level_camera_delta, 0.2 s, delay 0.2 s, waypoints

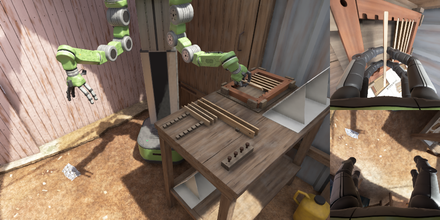R -502 582 948, 0 100 0, 96 0 -29, 126, tips 18 -74 147, 18 74 147, -18 74 147, -18 -74 147. L 437 616 1084, 56 74 38, 59 -68 44, 0, tips 18 8 145, 18 -8 146, -18 -8 146, -18 8 145. Base. Camera 722, -4 59 81, 100 7 0

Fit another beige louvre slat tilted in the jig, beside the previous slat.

R500500500 L535514523502501496499t500475485i500538473m500538473r500464474 B500500500
